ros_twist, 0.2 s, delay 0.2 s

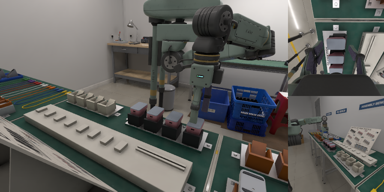R 620 138 79, 0 0 -100, 98 -22 0, 74. Base. Camera 1068 118 309, -87 -29 -39, -32 95 1

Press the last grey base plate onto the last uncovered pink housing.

twist: {linear: {x: -0.053, y: 0.013, z: 0.162}, angular: {x: 0.04, y: 0.03, z: 0.00}}
gripper: {position: 0.120}
cmd_vel: {linear: {x: 0.000, y: 0.000}, angular: {z: 0.00}}
